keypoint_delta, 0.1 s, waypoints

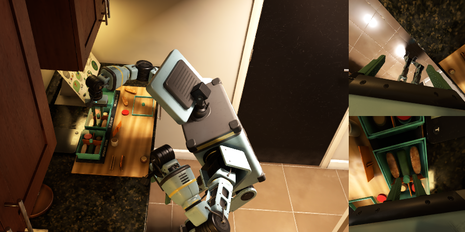R -331 1367 1487, 0 100 1, -100 0 3, 30. L 17 1238 906, 0 100 0, -50 0 86, 110. Base. Camera 1446, 4 67 74, 100 -6 0

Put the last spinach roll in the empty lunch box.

R501480516499500500499500500 L500500500 B500500500
